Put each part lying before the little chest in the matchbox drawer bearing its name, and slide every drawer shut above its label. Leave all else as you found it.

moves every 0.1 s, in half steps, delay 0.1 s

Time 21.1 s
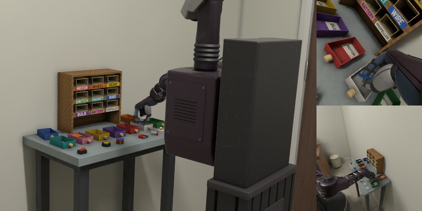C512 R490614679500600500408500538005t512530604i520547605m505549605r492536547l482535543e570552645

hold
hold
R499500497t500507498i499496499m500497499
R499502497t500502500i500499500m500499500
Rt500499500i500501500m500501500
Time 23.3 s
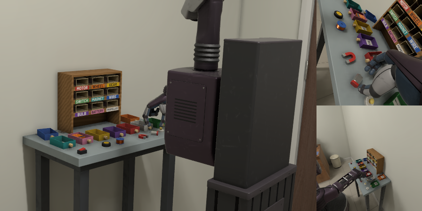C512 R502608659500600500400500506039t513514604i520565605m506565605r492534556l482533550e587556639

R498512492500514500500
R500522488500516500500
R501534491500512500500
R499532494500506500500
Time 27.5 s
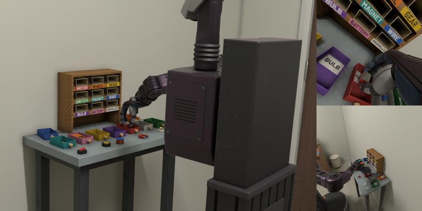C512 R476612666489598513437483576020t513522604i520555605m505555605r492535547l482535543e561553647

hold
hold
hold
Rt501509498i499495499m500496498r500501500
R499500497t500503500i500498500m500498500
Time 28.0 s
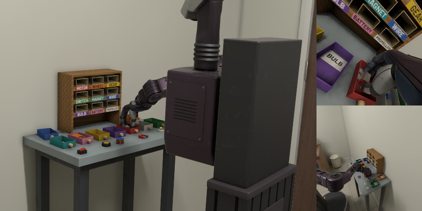C512 R476613666489598513437483576021t513522604i520555605m505555605r492535547l482535543e560553647

Rt500499500i500501500m500501500r500499500
R501496498t500497500i500503500m500503500r500499500
R507472500t500497500i500504500m500504500
R521450501497498498500m500503500
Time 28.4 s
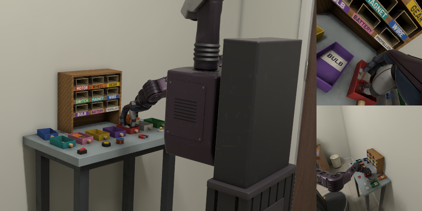C512 R476612666489598513437483576027t512519604i520558605m506558605r492535547l482535543e561552647

R557458508493498493500i500503500m500502500r500500502l500499502
R595480515489498491500r500499503l500499503
R616500519487498487500m500501500r500499506l501498503
R616504519486496489500l500499504
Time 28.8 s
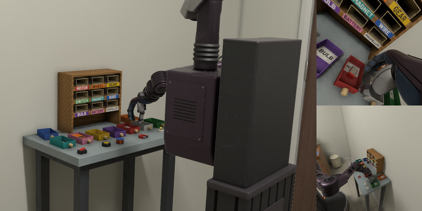C512 R492607669494600507436491576030t512518605i520561605m506560605r492534551l482534546e577553643

R602504515488496490500l500499503
R581504511491498492500r500500502l500500503
R546502506
R518500502498500496500
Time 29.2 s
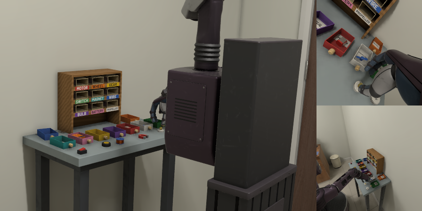C512 R508608671499600501434499575030t512518605i520561605m506561605r492533554l482533549e590557637

hold
hold
R498500499
hold
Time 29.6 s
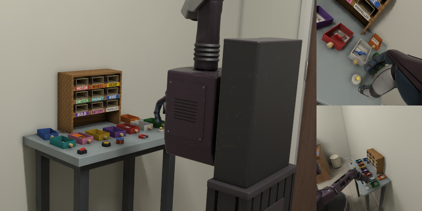C512 R509608671500600500434500575030t512518605i520561605m506561605r492533555l482533550e590557637

R498500499
R499500502
Rr500500501
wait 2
R499500497t500505500i500495500m500495500
R498504496
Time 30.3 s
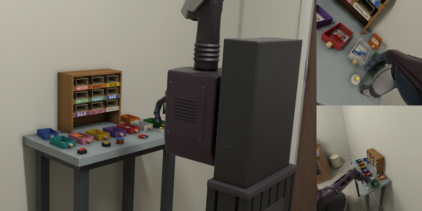C512 R509608672500600500434500575028t512519605i520560605m506560605r492533556l482533550e590557637

R494512494t500505500i500495500m500495500
R491520492t501505499i499498499m500498499r500501499
R492526495t500499500i500499500m500499500r500501500
R495524497t500504499i499498499m500498499r500500499
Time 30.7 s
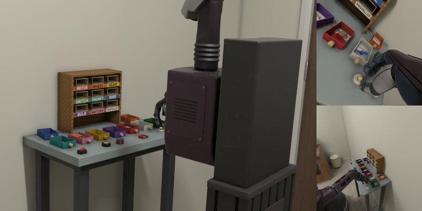C512 R508611671500600500434500575018t513524604i520555605m506555605r492534555l482533550e589557638

R499516497t501508498i499495499m499496499r500500498l500500498
Rt500499500i500501500m500501500r500500501l500500501
Rt500501500i500500501m500499500r500500501l501500500
Rt499496501i501503501m500502501l500500501
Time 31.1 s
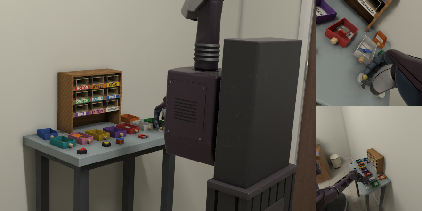C512 R508614671500600500434500575014t513527604i519554605m505554604r492534555l482533550e589557638

Ri500501501
hold
Rt500504500i500495500m500496500
R498500499t500504500i500493499
Rt500504500m500495500
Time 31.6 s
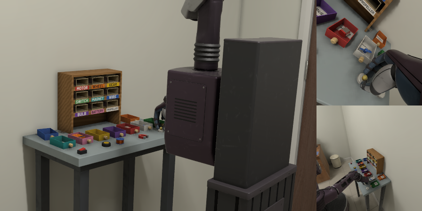C512 R508614671500600500434500575012t512527604i520551606m505552605r492534555l482533550e589557638

Rt500501500i500498500m500500499
Rt501506498i500497499m500498499r500500499l501500499
Rt501509497i499496498m500497498r500500497l501500498
Rm500497499
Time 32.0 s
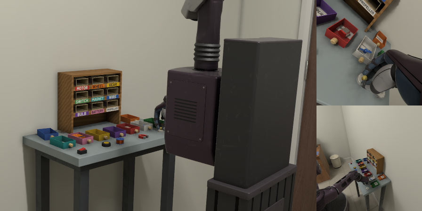C512 R508613671500600500434500575008t512529604i520550605m505549604r492534554l482533549e589557638

Rl500500498
Rt501505499i499496499m500499500r500500498l500500498
Rt501506498r500500498
R498490499r500500498l500500498
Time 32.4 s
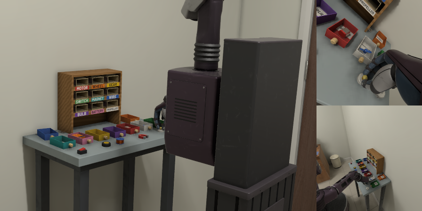C512 R508613671500600500434500575006t512530604i520550605m505548604r492534551l482533546e589557638

R497470498t501505499r500500498
R479458489t501505499i500495499m500499500l500501498
R449458475r500501498e462472516
R422472462t501506498i499494499
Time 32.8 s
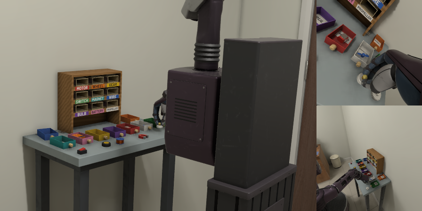C512 R504607669500600500434500575005t512531604i520550605m505547604r492534549l482534544e586555640

R405486459t501507498i499494498m500499500l500501499
R401498454r499501499
R400500453t502507498i499494498m500499500l500501499
R400500453m500499500r500501499
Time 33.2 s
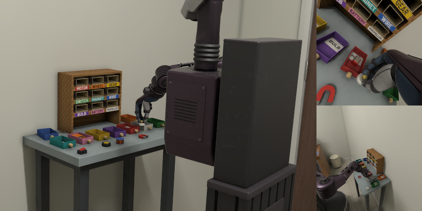C512 R483606660500600500434500575004t512531604i520549606m505546604r491535548l482535543e567549645

R401500454e393478508
R411500458t502506498r500501499
R428500464t501503500i499495499m500501501r500500501l500499501
R454500476
